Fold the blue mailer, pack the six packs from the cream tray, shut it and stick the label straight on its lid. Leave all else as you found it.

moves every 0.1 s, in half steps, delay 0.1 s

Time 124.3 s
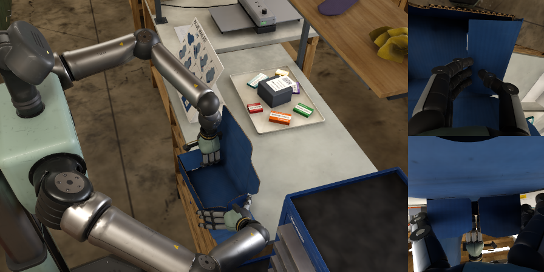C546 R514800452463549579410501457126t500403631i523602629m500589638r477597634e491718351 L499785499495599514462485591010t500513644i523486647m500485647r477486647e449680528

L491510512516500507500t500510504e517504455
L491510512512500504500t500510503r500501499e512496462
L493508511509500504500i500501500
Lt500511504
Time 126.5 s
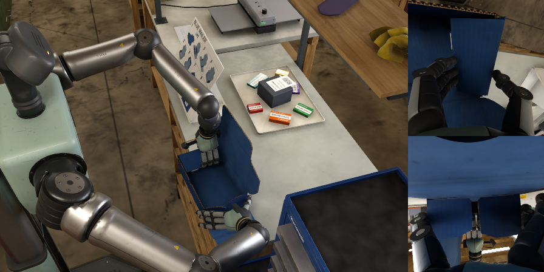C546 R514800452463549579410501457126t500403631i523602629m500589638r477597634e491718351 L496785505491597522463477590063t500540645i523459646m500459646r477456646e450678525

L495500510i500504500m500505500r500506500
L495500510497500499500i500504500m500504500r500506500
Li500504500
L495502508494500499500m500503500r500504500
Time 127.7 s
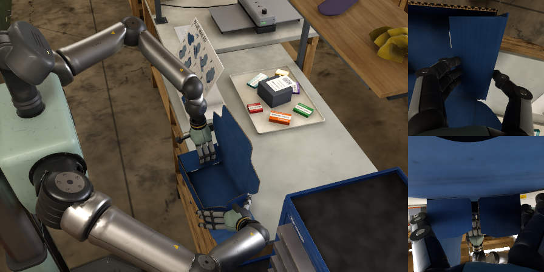C546 R514800452463549579410501457126t500403631i523602629m500589638r477597634e491718351 L496788506511599496462508592056t500539645i523464646m500465647r477464646e436682549

L500520488506500494500
L499518491505500497500t500498500
hold
L497502499t500498500i500501500
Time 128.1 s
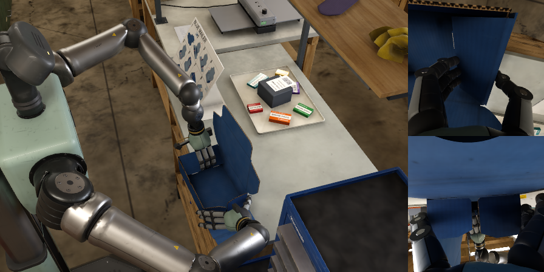C546 R514800452463549579410501457126t500403631i523602629m500589638r477597634e491718351 L496792504515599499462507592059t500540645i523461647m500464647r477463646e437683548

Lt500497500i500502500
hold
L498502501t500499500i500500499m500503500r500502500
L497506502503500501500m500505500r500505500
L496510505t500500499m500501500
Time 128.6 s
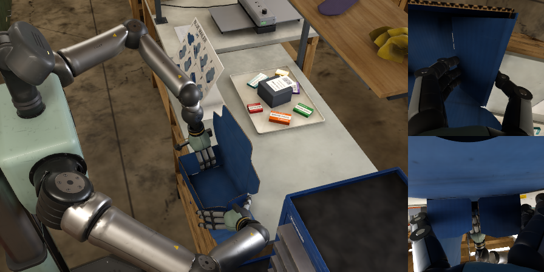C546 R514800452463549579410501457126t500403631i523602629m500589638r477597634e491718350 L496792504515599499462507592057t500539645i523461647m500464647r477464646e437683548

L494510506503500501500r500505500
L494510506504500502500r500505500
L496510505506500501500t500501500r500505500
L496512505t500498501i500501501m500501500r500501500
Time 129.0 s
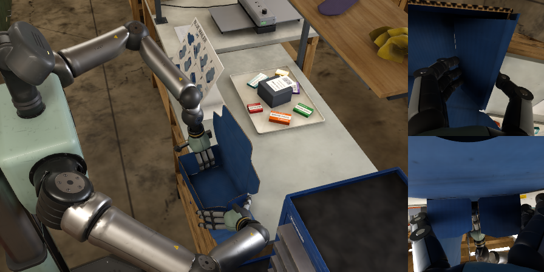C546 R514800452463549579410501457126t500403631i523602629m500589638r477597634e491718350 L495795505514599502462504593057t500539644i523461646m500465647r477469647e438684547

L494512506504500502500t500494500i500503500m500503499r500502500
L493510507504500502500m500504499
L494510506t500494500i500504500r500503500
L494508506503500501500t500495500i500504500m500504500r500504500
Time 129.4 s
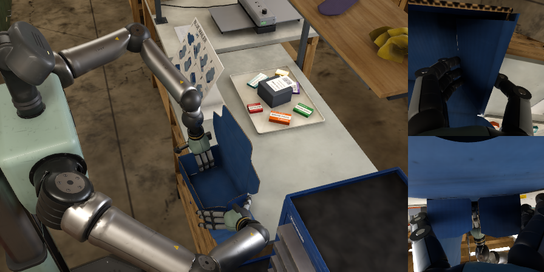C546 R514800452463549579410501457126t500403631i523602629m500589638r477597634e491718350 L495797506513599504462501593050t500535645i523464646m500467646r477470647e439685545

L495504508t500496499m500504500
L495502508t500496499i500503500m500505500r500505499
L494500509t500496500i500503500
L494500509t500497500i500503500m500504500
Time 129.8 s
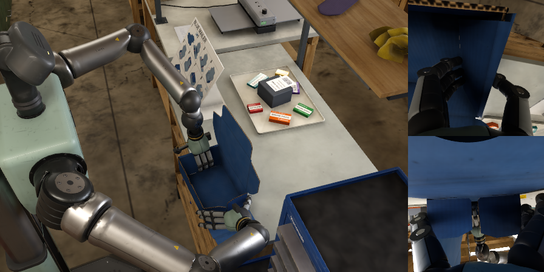C546 R514800452463549579410501457126t500403631i523602629m500589638r477597634e491718351 L494798507513599505463500593043t500530644i523467646m500470646r477472647e439686545

L496498509t500497500i500503500m500504500r500505500
L496498509i500503500m500505500r500506500
L496498509t500498500i500503500
L496496509t500497500i500503500m500505499r500506499
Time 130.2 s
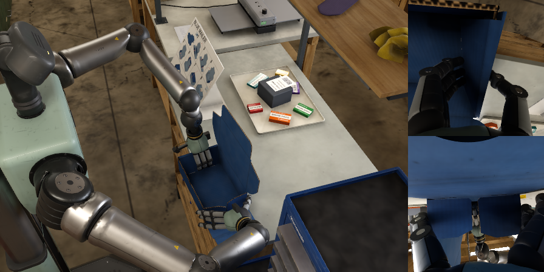C546 R514800452463549579410501457126t500403631i523602629m500589638r477597634e491718351 L493798509513599505463500593038t500528644i523470646m500472647r477474647e439686546

Li500503500m500505499r500506499
L498494504t500497500i500503500m500505499r500506499
L499492503t500496499i500503499m500506499r500507498
L499492503t500495499i500504499m500506499r500507498
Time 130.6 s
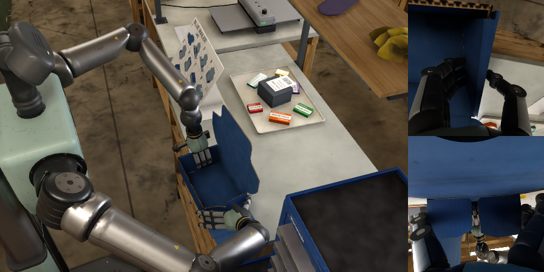C546 R514800452463549579410501457126t500403631i523602629m500589638r477597634e491718351 L493798509513599505463500593032t500525644i523473646m500475646r477476647e438686547

L499492503t500495499i500504500m500506499r500508499
Lt500495499i500504500m500506499r500508499
L499494503t500495499i500504500m500507499r500508499
Lt500494499i500505499m500507499r500508498
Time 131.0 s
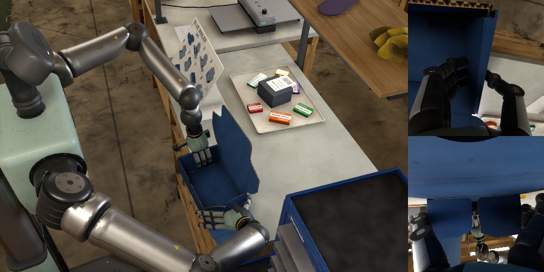C546 R514800452463549579410501457126t500403631i523602629m500589638r477597634e491718351 L493797509513599505463500593023t500520643i523477646m500479646r477480647e438685547

Lt500494499i500505499m500507499r500509498
L498498504t500493498i500505499m500508498r500510498
Lt500492497i500506499m500509498r500510497
Lt500491497i500506499r500511497
L498496504t500490496i500506498m500510497
L498494504t500489496i500507498r500512496
L498490504t500488495m500510497
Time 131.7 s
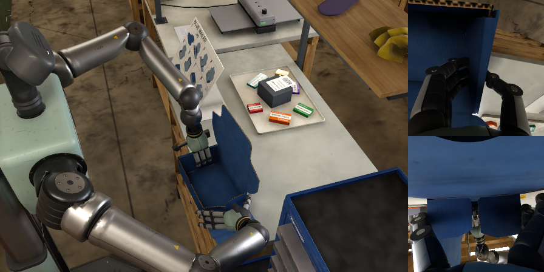C546 R514800452463549579410501457126t500403631i523602629m500589638r477597634e491718351 L493796509513599505463500593019t500518643i523480646m500481647r477482647e438685547

Lt500487495r500512496
Lt500486495i500507498m500511497r500513496
hold
Lt500485494i500508498m500512496r500514495
hold
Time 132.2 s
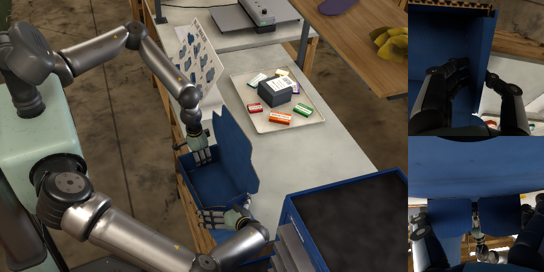C546 R514800452463549579410501457126t500403632i523602629m500589638r477597634e492718351 L493795509513599505463500593018t500517643i523480646m500481647r477482647e438684547

Lt500484492i500509497m500513495
hold
L499494503t500482492i500510497m500514495r500515494
hold
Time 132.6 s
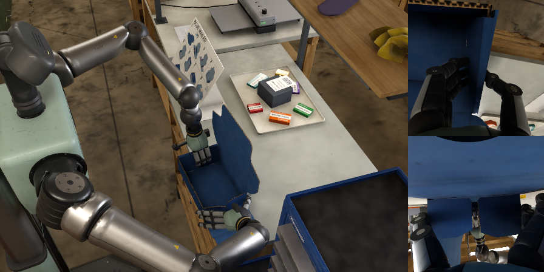C546 R514800452463549579410501457126t500403632i523602629m500589638r477597634e491718351 L493795509513599505463500593018t500517643i523480646m500482647r477483647e438684547

hold
hold
hold
Lt500481491i500509497m500514495r500516494
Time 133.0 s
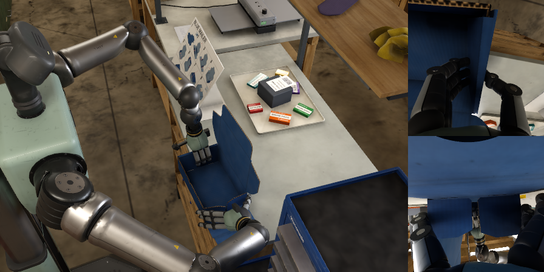C546 R514800452463549579410501457126t500403632i523602629m500589638r477597634e491718351 L493795509513599505463500593016t500516643i523482646m500483646r477484647e438684548

L498496501
hold
hold
L500494500
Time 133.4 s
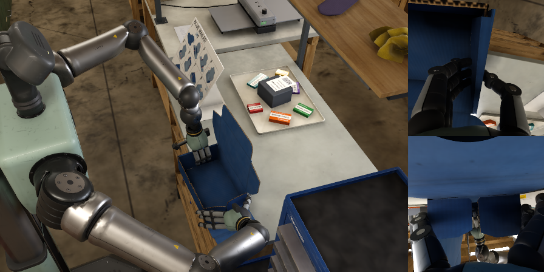C546 R514800452463549579410501457126t500403632i523602629m500589638r477597634e491718351 L493795510513599505463500593011t500515643i523485645m500486646r477487646e437684548

L500490500
hold
hold
hold
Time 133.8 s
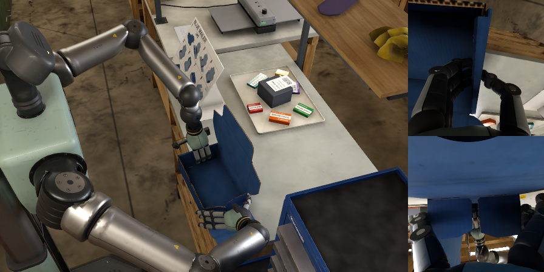C546 R514800452463549579410501457126t500403632i523602629m500589638r477597634e491718351 L493794510513599505463500593009t500513642i523486645m500487645r477488646e437683548

L499496498
L499494498
Lt500483492i500504499r500512496
Rm500499501 Li500503500m500509497
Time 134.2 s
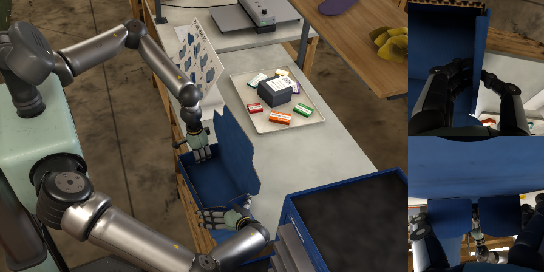C546 R514800452463549579410501457126t500403631i523602629m500589638r477598633e491718351 L493794510513599505463500593007t500513642i523487644m500488645r477489645e437683548

Rm500496503
Rm500495504 Lr500512496
Lt500483492i500504499
Rm500495504
Rm500494504
